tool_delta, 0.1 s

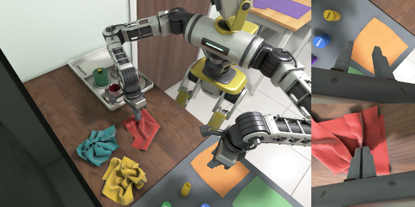R -40 726 532, 15 97 -20, -58 25 77, 2. L 214 598 286, -15 99 8, 47 0 88, 36. Base. Camera 750, 4 76 65, 100 -5 0

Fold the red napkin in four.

R500498494500500500499 L500500500500500500500 B500500500
